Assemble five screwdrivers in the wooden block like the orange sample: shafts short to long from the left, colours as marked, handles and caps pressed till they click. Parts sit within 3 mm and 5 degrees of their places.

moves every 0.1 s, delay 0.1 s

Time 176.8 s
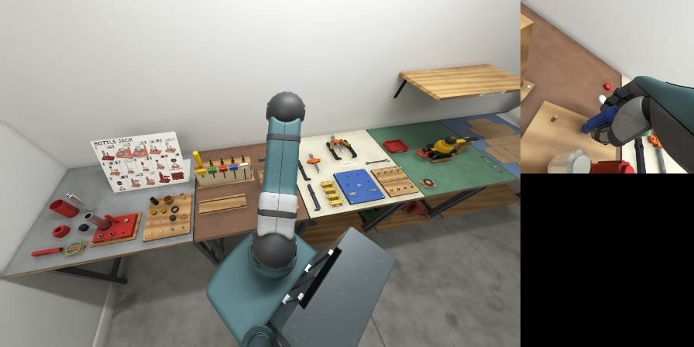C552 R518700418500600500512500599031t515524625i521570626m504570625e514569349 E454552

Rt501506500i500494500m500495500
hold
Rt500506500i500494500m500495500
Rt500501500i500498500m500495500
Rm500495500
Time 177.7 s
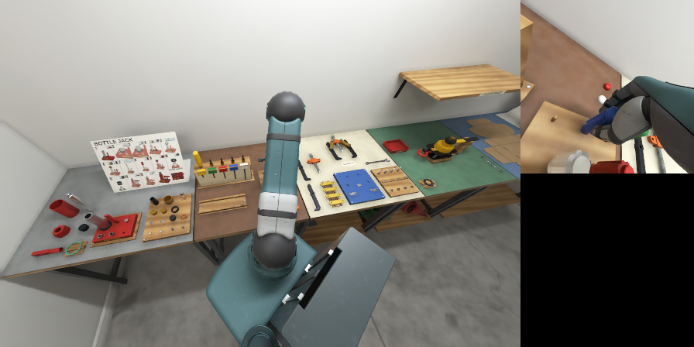C552 R518700418500600500512500599020t515529625i521564626m504564625e514569349 E454552

Rt502520494
Ri499485495m501493497
Rt502521493
hold
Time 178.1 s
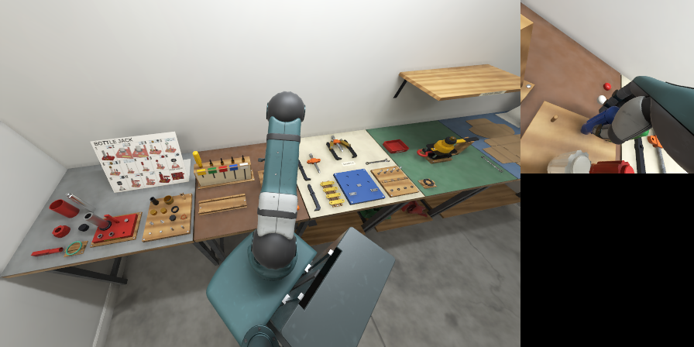C552 R518700418500600500512500599020t515530624i521564626m504564625e514569349 E454552

R501498500t502522493i499485495
R501487500t502523492
R500473500i499484494
R497460499t502524492m500493497
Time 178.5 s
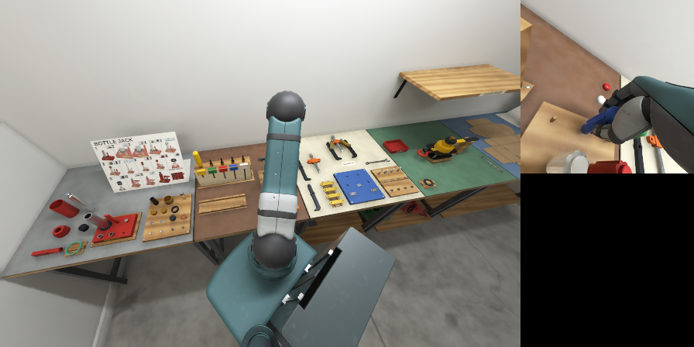C552 R518698418500600500512500599019t515529625i521564626m504564625e514568347 E454552

R494452499500499500500t502525491i499483494m500492497
R489450498500497500500t503527490i499482494
R483452497499496500500
R475456496499495500500
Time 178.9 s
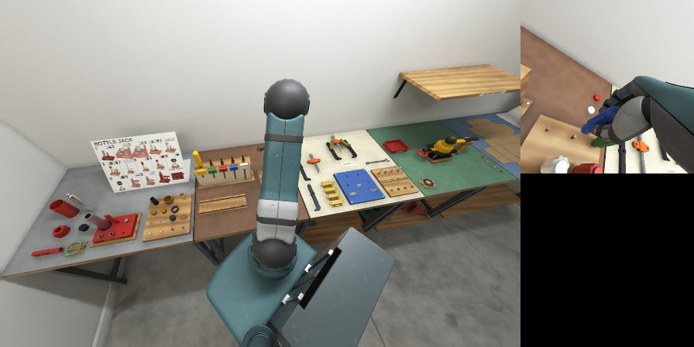C552 R515678418500600501510499600019t514530624i522563626m504564625e511555336 E454552

R468460496500493500500i498482493
R462466495500492500500
R457472494500491500500
R453478493500490500500
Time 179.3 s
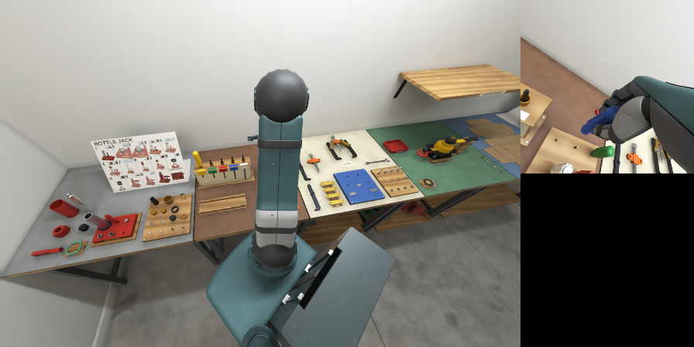C552 R500659415500600500498500600019t514530624i522563626m504564625e504545321 E454552

R450482492499490500500
R448485492499490501500
R448487493500490501500
R449489493500489500500
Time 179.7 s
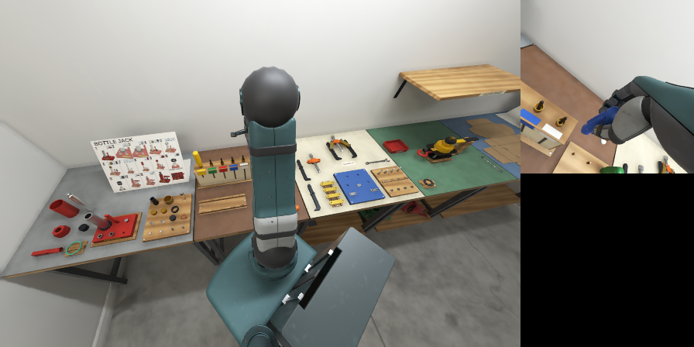C552 R482652412500600500485500599019t514530624i522563626m504564625e500544317 E454552

R452492493500490500500
R462499494500493501500
R474505496500495501500
R486505498
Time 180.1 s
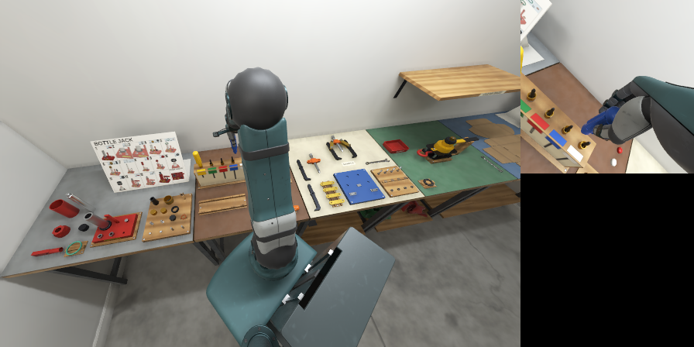C552 R463649410500600500471500596019t514530624i522563626m504564625e495544316 E454552

R495502499
hold
hold
R499507500
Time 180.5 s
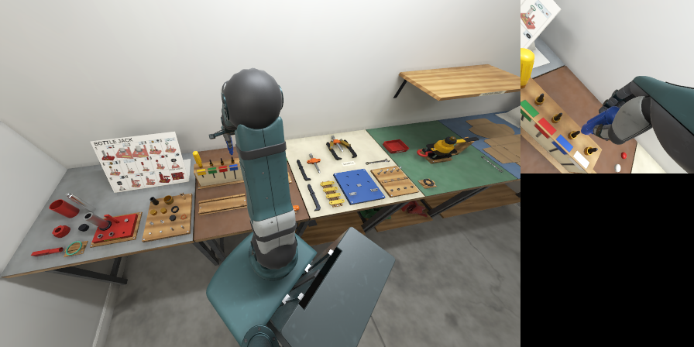C552 R459650409500600500469500595019t514530624i522563626m504564625e494544317 E454552

R499515499
R499515499
R499511500
R500505500
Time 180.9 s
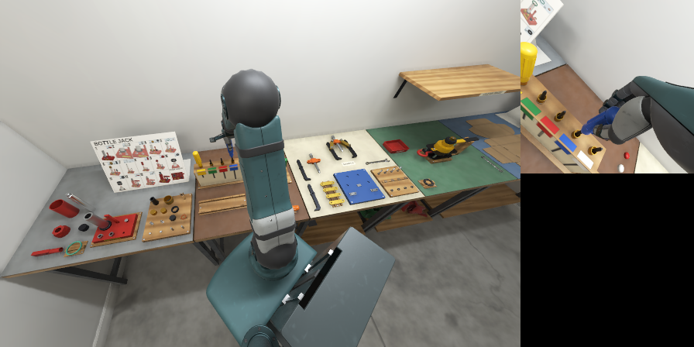C552 R459655409500600500469500595019t514530624i522563626m504564625e493545319 E454552

hold
hold
R500500500
R500502500t505526490m501491496
R500512500
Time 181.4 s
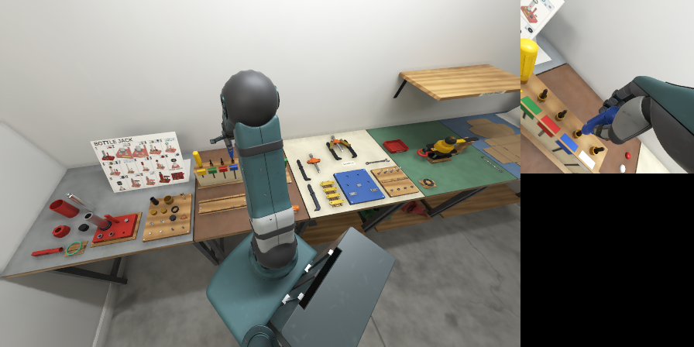C552 R459656409500600500469500595019t514530624i522563626m504564625e493546320 E454552

R500521500
R500521500
R500517500t503520493i499486495m500494497
R500509500t501507498i500495498m500498499
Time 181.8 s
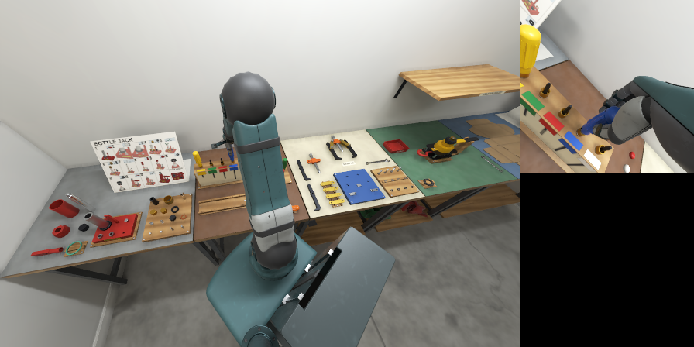C552 R459664409500600500469500595019t515530624i522563626m504564625e491548324 E454552

Rt500499500i500501500m500501500
Rt500497500i500503500m500504500
Rt500496500i500505500m500505500
Rt500494500i499508500m500508500
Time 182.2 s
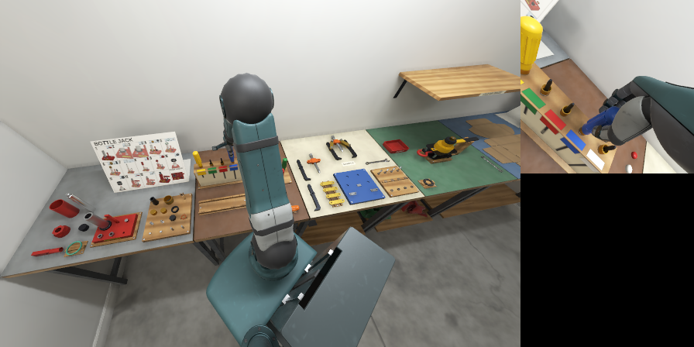C552 R459666409500600500469500595023t515527624i522565626m504565625e491549326 E454552

Rt500496500i499505500m500504501
Rt500498500
hold
Ri500499500m500499500
hold
